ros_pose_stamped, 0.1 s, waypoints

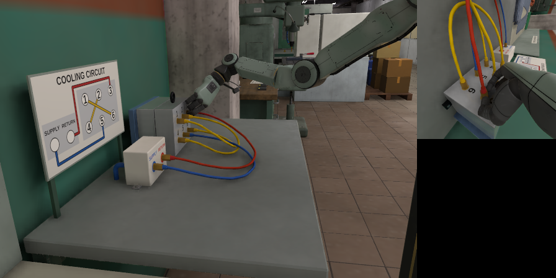R 633 566 971, 47 65 -60, -88 41 -24, 9, tips 23 37 128, 24 75 132, 8 55 75, -14 52 67. Base. Camera -711 792 1277, 93 -21 -30, -23 -97 -3
pose: {position: {x: 0.6334, y: 0.5659, z: 0.9710}, orientation: {x: -0.522, y: 0.725, z: 0.143, w: 0.427}}
gripper: {position: 0.0085}
thumb: {thumb_x: 0.0233, thumb_y: 0.0374, thumb_z: 0.1281}
index: {index_x: 0.0243, index_y: 0.0754, index_z: 0.1324}
middle: {middle_x: 0.0083, middle_y: 0.0545, middle_z: 0.0754}
ring: {ring_x: -0.0136, ring_y: 0.0521, ring_z: 0.0672}
base: {forward: 0.0000, left: 0.0000, turn_left: 0.000}

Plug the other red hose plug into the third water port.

pose: {position: {x: 0.6231, y: 0.5419, z: 1.0043}, orientation: {x: -0.521, y: 0.727, z: 0.140, w: 0.424}}
gripper: {position: 0.0278}
thumb: {thumb_x: 0.0222, thumb_y: 0.0230, thumb_z: 0.1300}
index: {index_x: 0.0223, index_y: 0.0874, index_z: 0.1304}
middle: {middle_x: 0.0083, middle_y: 0.0530, middle_z: 0.0876}
ring: {ring_x: -0.0136, ring_y: 0.0495, ring_z: 0.0772}
base: {forward: 0.0001, left: 0.0000, turn_left: 0.001}
